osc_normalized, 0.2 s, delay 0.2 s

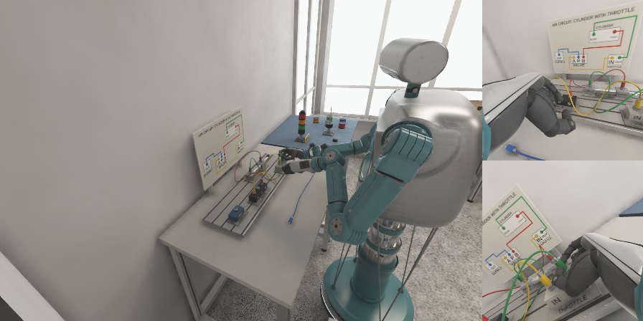R 570 -145 931, 47 87 -15, 88 -47 6, 1, tips 19 35 105, 21 57 107, 7 45 63. L 431 75 998, 50 -39 -77, -77 -61 -20, 13, tips 18 -27 107, 18 -66 108, 6 -44 74. Base. Camera 140 937 1589, 48 -73 -49, -86 -50 -9

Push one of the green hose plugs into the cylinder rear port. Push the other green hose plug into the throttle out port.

[-0.003, 0.002, -0.040, -0.024, -0.039, 0.001, 1.00, 0.000, 0.000, 0.000, 0.000, 0.000, 0.000, 0.000, 0.000, 0.000, 0.000, 0.000, 0.000, 0.000, 0.000, 0.000, 0.73, 0.000, 0.000, 0.000, 0.000, 0.000, 0.000, 0.000, 0.000, 0.000, 0.000, 0.000, 0.000]
